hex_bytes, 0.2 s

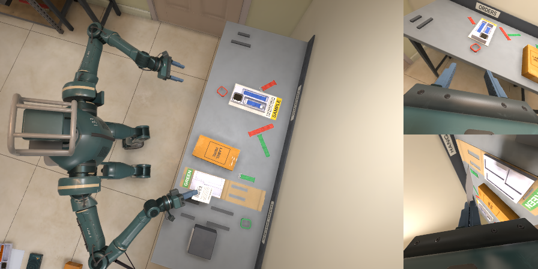R -32 1094 -76, 89 34 31, -40 91 14, 0. L -105 1092 525, 82 57 -6, -6 -1 -100, 66. Base. Camera 1243, 0 98 18, 100 0 0

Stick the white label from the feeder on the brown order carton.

62A843956802814801FFD80080080080080080066F800800800
